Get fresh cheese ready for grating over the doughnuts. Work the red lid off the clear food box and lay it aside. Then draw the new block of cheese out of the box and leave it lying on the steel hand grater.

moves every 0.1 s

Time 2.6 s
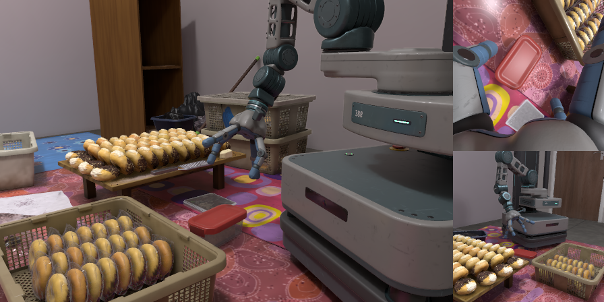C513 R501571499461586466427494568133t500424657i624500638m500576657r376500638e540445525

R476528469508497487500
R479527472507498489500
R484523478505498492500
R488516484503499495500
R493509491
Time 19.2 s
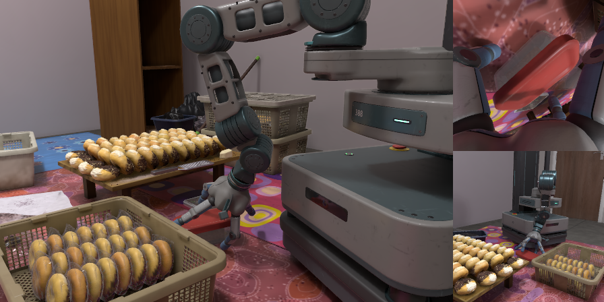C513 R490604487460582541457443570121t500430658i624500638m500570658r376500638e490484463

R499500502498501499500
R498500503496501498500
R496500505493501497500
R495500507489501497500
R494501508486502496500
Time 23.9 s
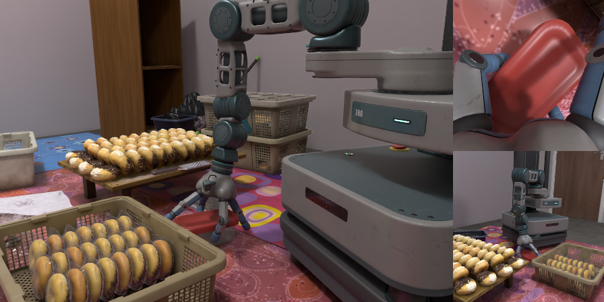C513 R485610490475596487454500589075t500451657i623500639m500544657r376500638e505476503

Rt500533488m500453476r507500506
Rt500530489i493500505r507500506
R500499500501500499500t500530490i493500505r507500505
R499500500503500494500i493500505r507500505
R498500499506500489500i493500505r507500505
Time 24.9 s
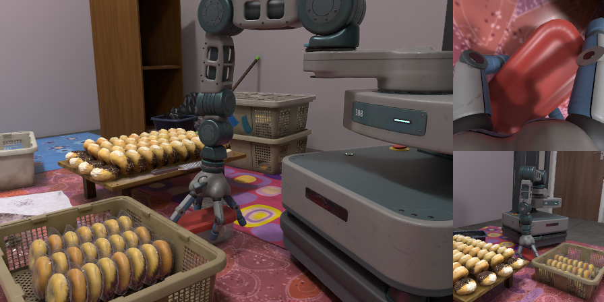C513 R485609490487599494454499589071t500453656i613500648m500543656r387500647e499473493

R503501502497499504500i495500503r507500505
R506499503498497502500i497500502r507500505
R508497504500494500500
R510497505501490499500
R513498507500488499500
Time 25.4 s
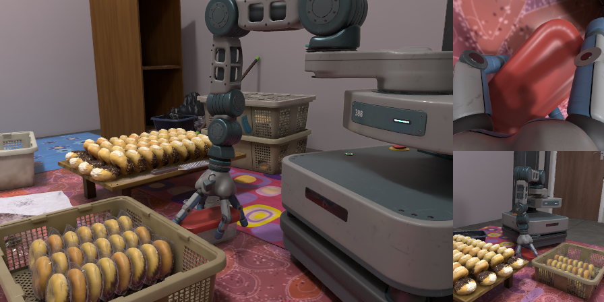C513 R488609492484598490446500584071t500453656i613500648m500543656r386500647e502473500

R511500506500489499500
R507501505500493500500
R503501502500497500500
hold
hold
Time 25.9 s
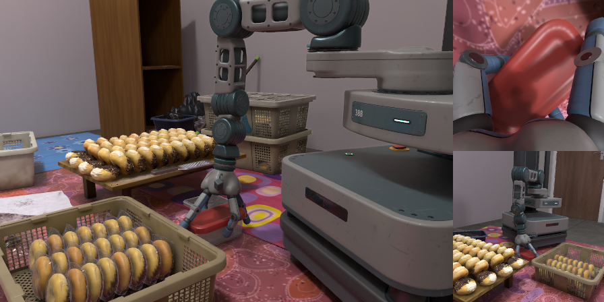C513 R491610493485598488437500577071t500453656i613500648m500543656r386500646e505474503

hold
R500500500t500523493i498500501m500464485r505500503
Rt500508499i499500501m500487497r502500501
Rt500499500i499500500m500501500r499500500
Rt500497500m500503500r500500501
Rt500496500m500504500r500500501
R500500500t500487501i505500496m500516500r498500499
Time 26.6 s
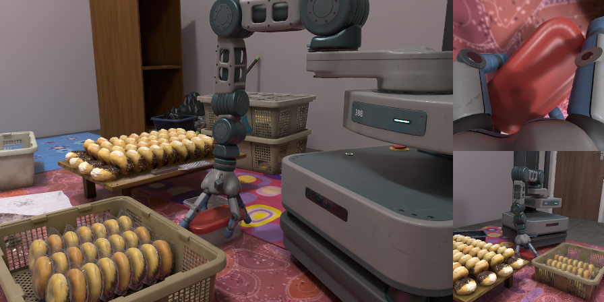C513 R491610493485598488437500578081t500448656i614500647m500548657r384500645e505474503

Rt500485501i506500495m500518500r493500494
Rt500492501i506500495m500512500r492500493
Rt500500501i507500494m500504500
Rt500503500m500499500
Rr499500499
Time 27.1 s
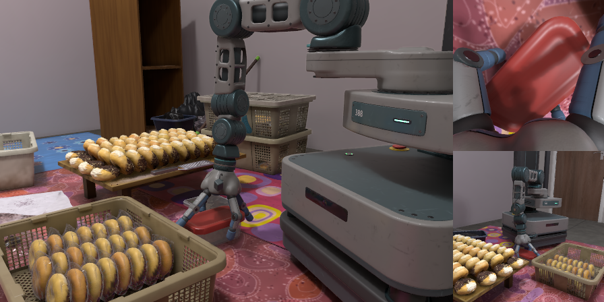C513 R491610493485598488437500578103t500439657i623500639m500561657r376500638e505474503

hold
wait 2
R500499500
R500496500501499499500
R499492499503499497500
R498487498504500496500
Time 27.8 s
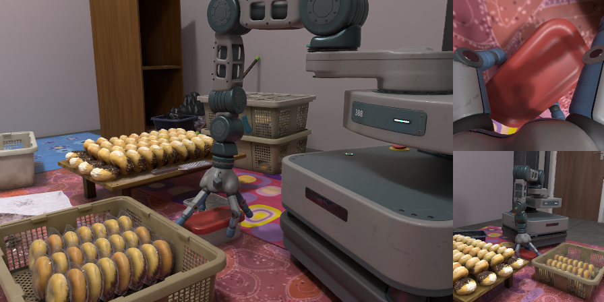C513 R491607493488599490436500577103t500439657i624500638m500561657r376500638e503472501

R498483498505500495500
R498485498504500495500
R498489498503500496500
R500494500
hold
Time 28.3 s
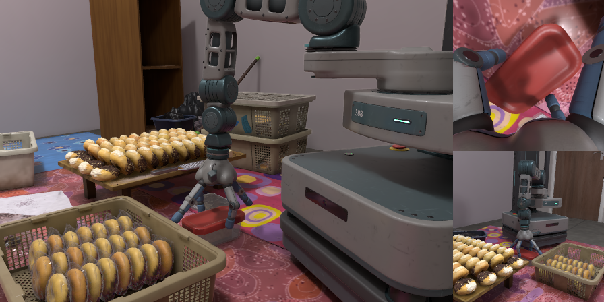C513 R491602493494600496436500577103t500439657i624500638m500561657r376500638e500464494

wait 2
Rt500505500m500495500
hold
Rt500505500m500495500
Rt500499500m500495500
Rt500503500m500495500
Rt500509499i497500502m500488499r504500504
Rt500515498i494500505m500482497r507500506
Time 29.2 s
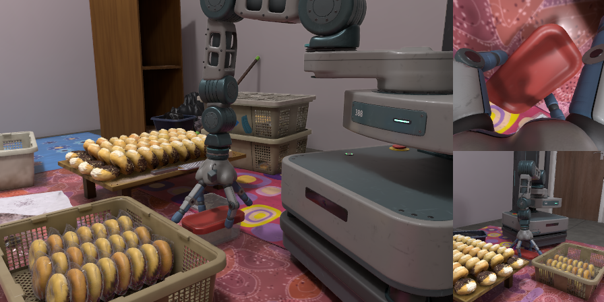C513 R491602493494600496436500577094t500443657i623500639m500556657r377500639e500465494

Ri493500506m500480497
Rt500514498i493500505m500479496r507500505
Ri493500505r507500505
Ri493500505r507500505
Ri493500505r507500505
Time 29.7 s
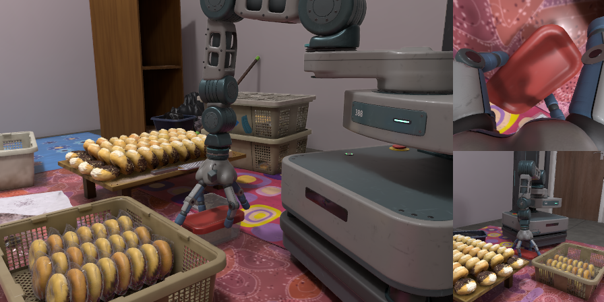C513 R491602493494600496436500577092t500445657i613500647m500556657r387500647e500465494

R500498500i493500505r507500505
R500493500i493500504r507500504
R500487500i493500504r507500504
R500483500499500500500i494500503
R500482500499500501500i494500503r505500503
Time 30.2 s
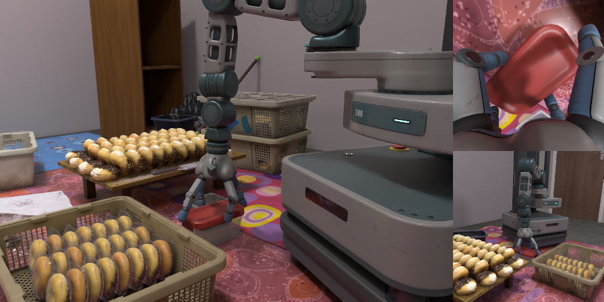C513 R491597493494600495436500577092t500445657i603500653m500556657r397500653e500460494

R501485500
R500490499i496500502
hold
hold
hold
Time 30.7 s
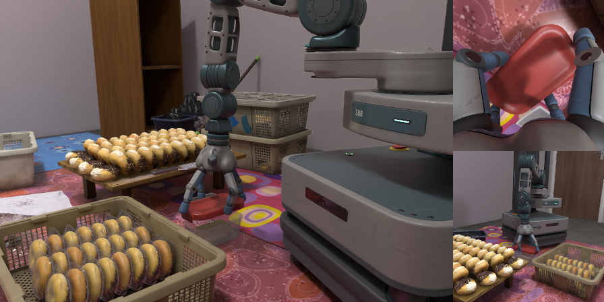C513 R491592493493600495436500577092t500445657i598500656m500556657r401500655e502455494

hold
R504500506
R510499514
R517499524499500501500
R523499532
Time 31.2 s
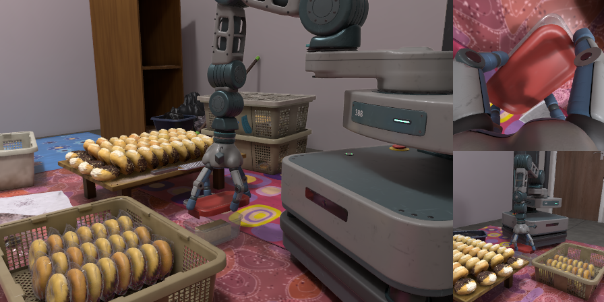C513 R496592500492600494436500577092t500445657i598500656m500556657r401500656e505455499

R528499539499500501500
R530498542
R531498543499501501500
R531498543
R531500543499500501500
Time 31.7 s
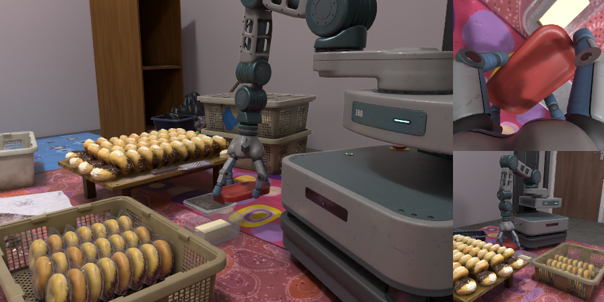C513 R512591522491599492437500577092t500445657i598500656m500556657r401500656e524455519

R531504542
R526516535501500499500
R519529527502500498500
R510535514502500498500
R503533505503501498500
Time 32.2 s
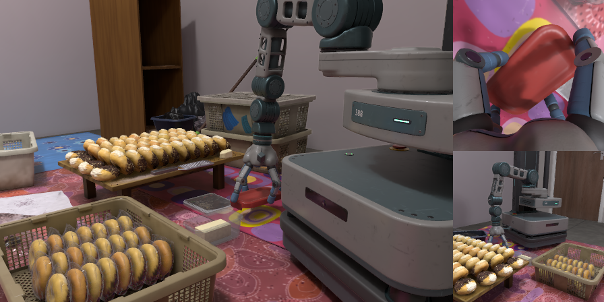C513 R523604536492600494436500577092t500445657i598500656m500556657r401500656e535466530

R500526500
R500519499502500498500
R499515500
R499512499
R500507500
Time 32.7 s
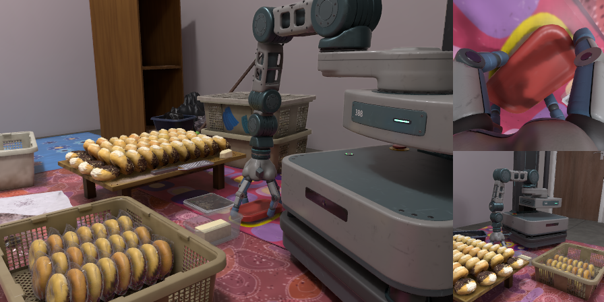C513 R523613536495600496437500577092t500445657i599500655m500556657r401500656e533476529

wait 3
Rt500507500i499500500m500489499
Rt500499500i501500500m500499500
Rt500498500i500500501m500502500
Rt500496500i499500500m500504500
R500500500i499500500
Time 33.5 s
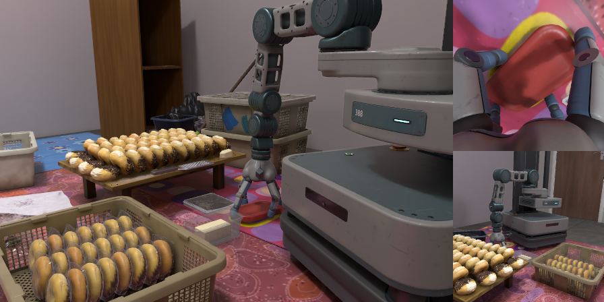C513 R523613536495600496437500577098t500441657i599500655m500558657r401500656e533477529

hold
Ri509500495r492500495
Ri515500491m500501500r486500492
Ri515500491r485500491
Ri514500490r486500490
R500496500i511500492
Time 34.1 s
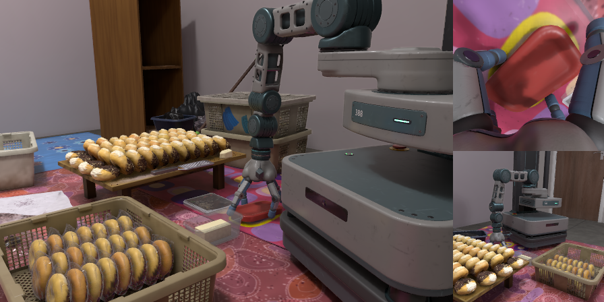C513 R523613536495600496437500577101t500440657i614500646m500560657r386500646e533477529

R500489500i509500493r494500495
R500478499500501500500i506500495r494500495
R499467498500502501500r495500495
R496461493500508503500
R491462485500517506500
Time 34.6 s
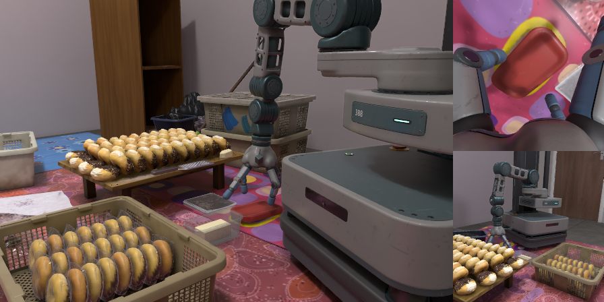C513 R522600535492600497441498581101t500440657i623500639m500560657r377500639e533463528

R487466479500522508500
R486470477500525508500
R485475476500525508500
R484481475500525509500
R484486474500525509500
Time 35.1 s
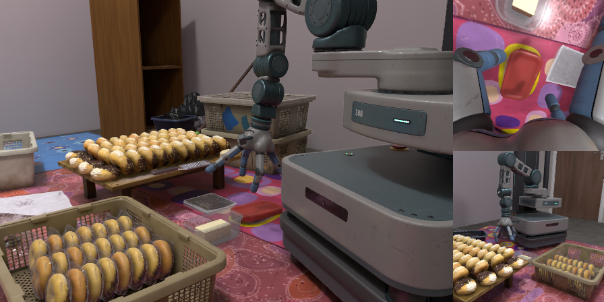C513 R514585523478597505482491598101t500440657i624500639m500560657r376500638e532449521

R483489473500525509500
R483492472501525509500e478501482
R483495472501525509500
R482498471501525509500
R481499470501525509500
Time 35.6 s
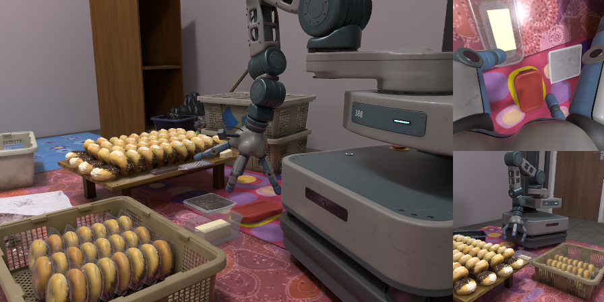C513 R504581509468593519530491595101t500440657i624500639m500560657r376500638e520450510

R481500470501524508500
R481500470500525508500
R482500471500524508500
R484500474501522507500
R486500479501518506500
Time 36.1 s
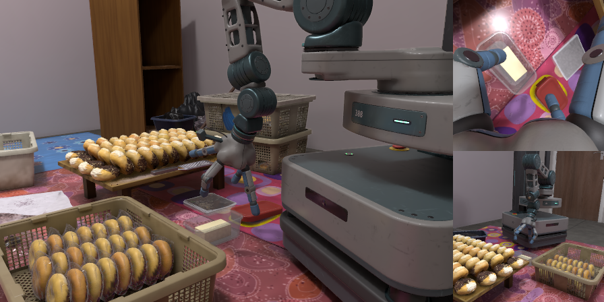C513 R494581494466587535569498573101t500440657i624500639m500560657r376500638e505453482

R490500484501513504500
R494500491501508502500
hold
hold
hold
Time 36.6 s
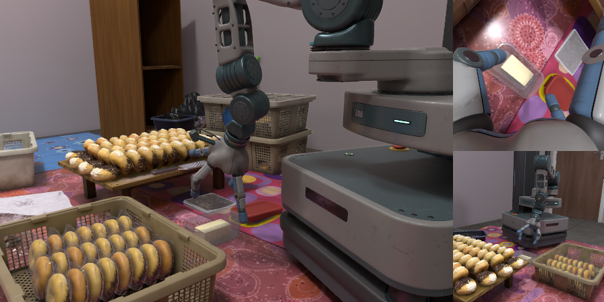C513 R491581490468586540578500563101t500440657i624500639m500560657r376500638e502454468

R500500500500500500500
R499504500499500499500t500502500m500497500
R499511502498500498500t500506500i499500501m500490500r501500501
R498520504495501496500t500502500i500500499m500497500r500500499
R496530507493501494500t500508499i499500501m500489499r502500502
R495534507492500493500t500501500i501500499m500502500r499500499
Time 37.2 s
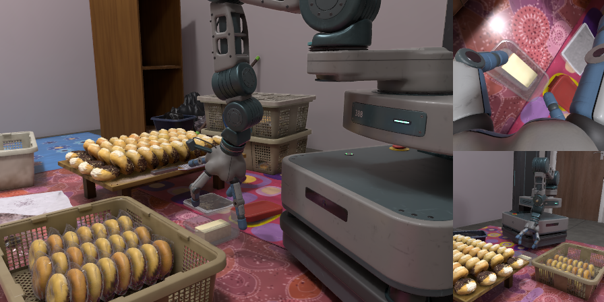C513 R490589491473590535578500562091t500444657i623500639m500554657r377500639e500459472

R496533506493500494500
R497529504495500496500t500497501
R499526502497500498500
R500522501
R500519500499500500500
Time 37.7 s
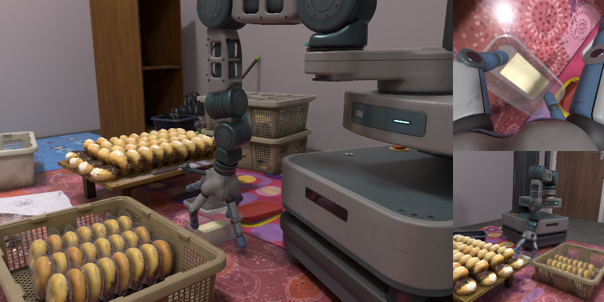C513 R489605493479594527578500562093t500444658i624500638m500556657r376500638e499472477

R500513500
hold
R500502500
hold
Rm500504501
Rt500498500
Rt500505500m500501500
hold
Rt500501500
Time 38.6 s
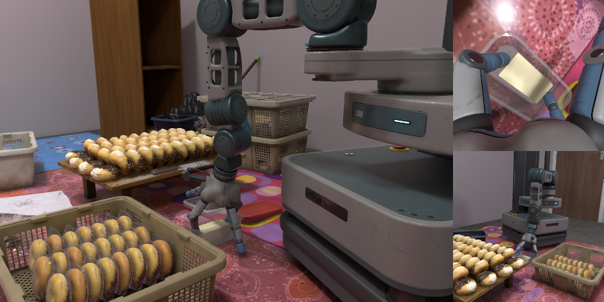C513 R489608493479594527578500562088t500448658i624500638m500555657r376500638e499475477

Rt500502499i499500501m500493499r501500501
Rt500505499i497500503m500488499r504500503
Rt500508498i493500506m500485498r507500506
Ri493500506r507500506
Rt500509499i493500506m500486498r507500505
R500496500i493500505r507500505
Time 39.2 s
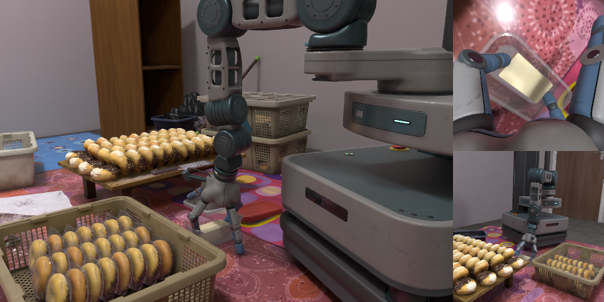C513 R489608493479594527578500562085t500448657i617500644m500552657r383500644e499475477

R500490500i493500505r507500505
R500479500501500501500i493500505r507500505
R500468500i493500505r507500505
R500459501501500501500i494500504r507500504
R500453502502500501500i498500501r507500504
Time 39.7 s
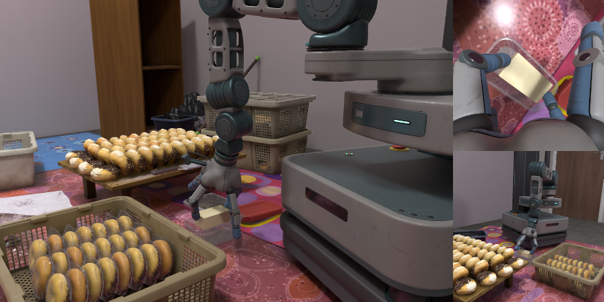C513 R489595493478593528578500562085t500449657i607500652m500552657r393500651e500462476

R499451506503500502500
R498452513503499503500i499500500r506500503
R497455521504499503500i497500501
R496459527505499504500i496500502r504500502
R495466534505499504500i495500503r503500501
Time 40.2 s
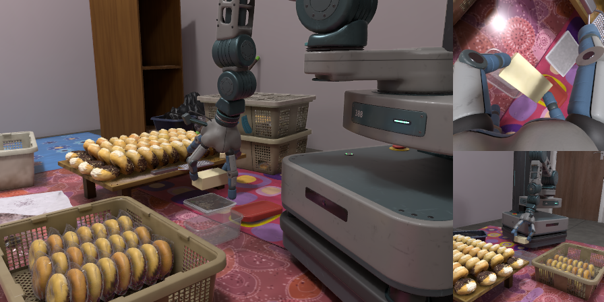C513 R488570502472590534577500563085t500449657i604500653m500552657r401500655e509440475

R494473542505499504500i494500503
R493481546505499504500
R493488548504500504500
R492494549503500504500
R493499550503499503500
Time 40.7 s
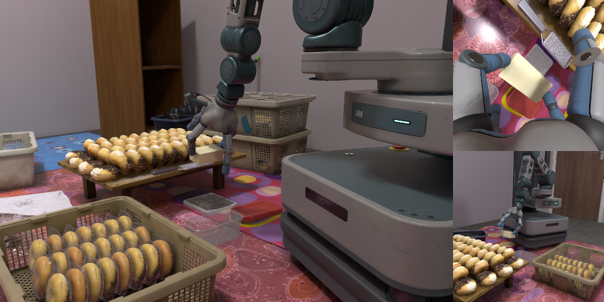C513 R485561526466585540577500564085t500449657i598500656m500552657r403500656e518436486

R493500548503499502500
R493501543502500502500
R495500535502500502500
R496500525502500502500
R497500514
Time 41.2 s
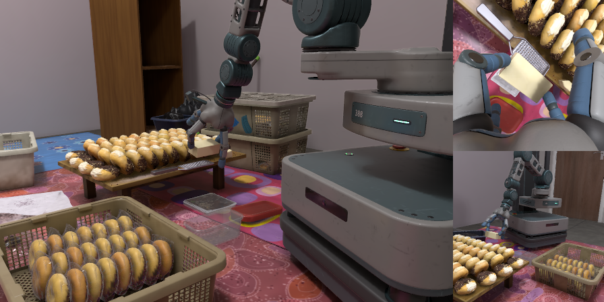C513 R482562547463582543576500565085t500449657i598500656m500552657r403500656e521441497

hold
R500499501
hold
hold
R497505504
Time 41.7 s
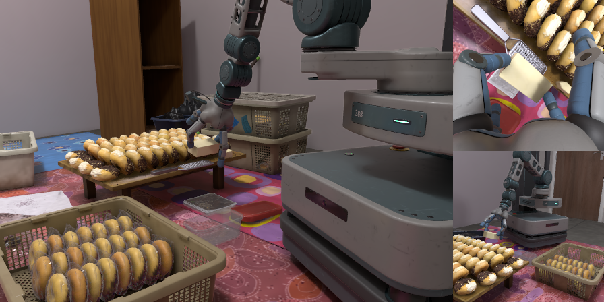C513 R481562549463582544576500565085t500449657i598500656m500552657r403500656e521442498

R492511509
R488518514501500501500
R485520518501501501500
R487519516501501501500
R489513512
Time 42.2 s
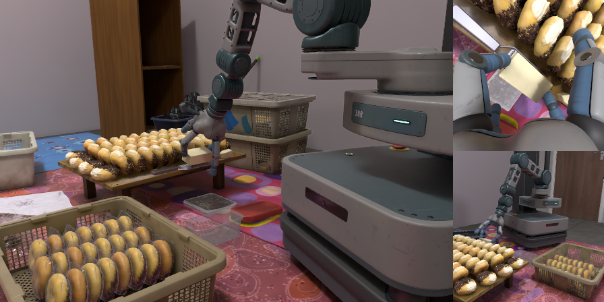C513 R475572556462581545577500564085t500449657i598500656m500552657r403500656e517452502

R493509508
R495505506
R495504505
R496504505
R498503503
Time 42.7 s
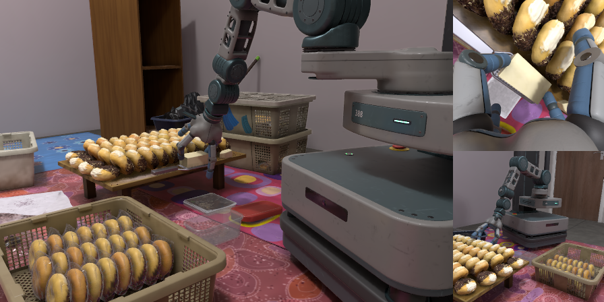C513 R472574560462581545577500564085t500449657i598500656m500552657r403500656e516457504

hold
hold
Rt500504499m500493499
Rt500499500m500499500
Rt500498500m500502500
Rt500496500m500504500
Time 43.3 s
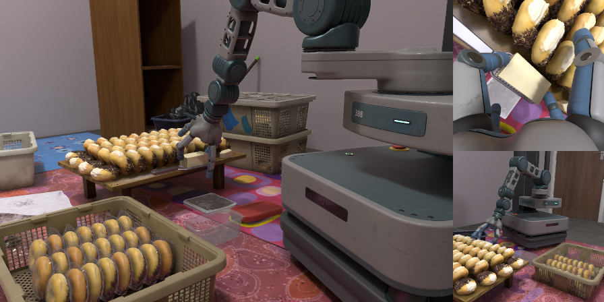C513 R472575560462581545577500564088t500446657i598500656m500554657r403500656e516457504

Rt500491500i508500496m500509500r492500496
Ri515500491m500509500r486500492
Rt500495500i520500487m500506500r481500488
Ri516500489m500502500r483500489
Ri513500491r487500491
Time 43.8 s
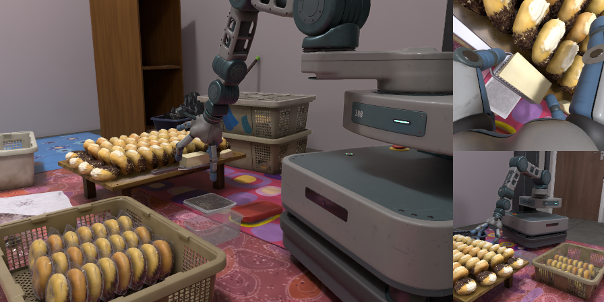C513 R472575560462581545577500564105t500438657i617500644m500562657r383500644e516457504

Rr491500493
R501497499i505500496
R503491496
R507481491
R512471487500500499500r499500499
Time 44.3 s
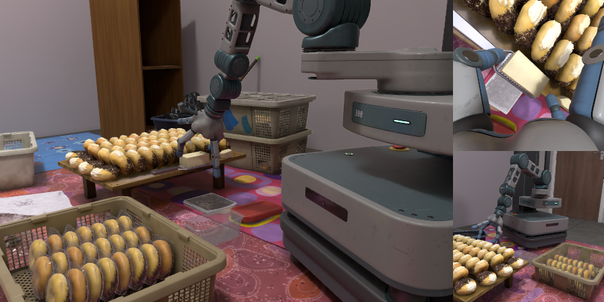C513 R475569557462581545577500564104t500438657i623500639m500562657r377500639e517453503

R514466484499500499500
R514464483
R513469485
R510477489
R506487494499500499500
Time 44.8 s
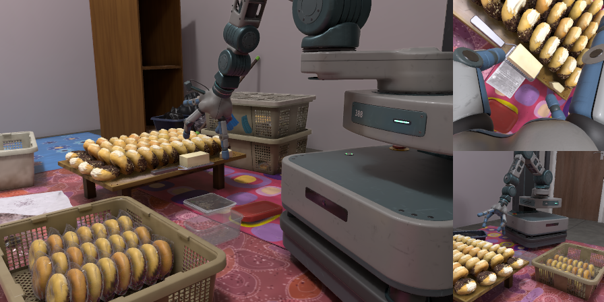C513 R481554550463581545577500564104t500438657i624500639m500562657r376500638e523437494

R502494498
hold
hold
hold
hold
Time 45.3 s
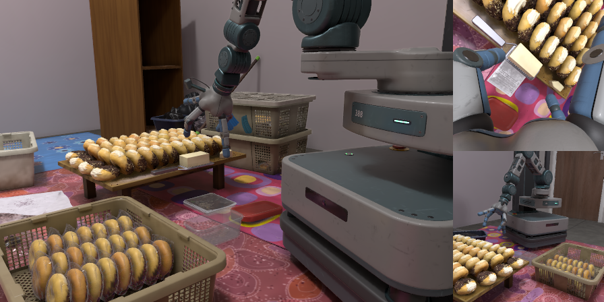C513 R481553549463582544577500564104t500438657i624500639m500562657r376500638e523435494

hold
hold
hold
hold
hold
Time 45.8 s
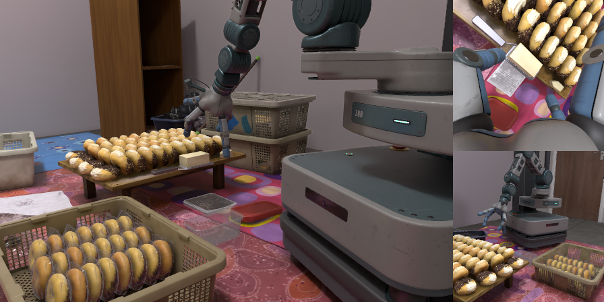C513 R481553549463582544577500564104t500438657i624500639m500562657r376500638e523435494

done
